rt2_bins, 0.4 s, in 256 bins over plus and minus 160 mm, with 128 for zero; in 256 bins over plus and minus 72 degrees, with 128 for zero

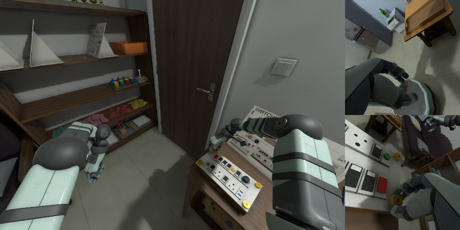R 495 -374 845, 0 0 -100, 14 99 0, 21, tips 13 23 105, 20 56 105, 5 56 106, -8 34 55. L 496 239 880, 1 0 -100, 88 -48 1, 31, tips 13 -17 104, 19 -61 106, 5 -61 105, -8 -34 55. Base. Camera 142 -24 1414, 78 -21 -59, -26 -97 0

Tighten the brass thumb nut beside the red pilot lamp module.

0 128 128 128 128 129 105 244 129 136 125 127 125 127 128 125 126 128 129 126 128 128 128 128 128 128 157 128 128 128 128 128 128 128 128 128 128 128 128 128 128 128
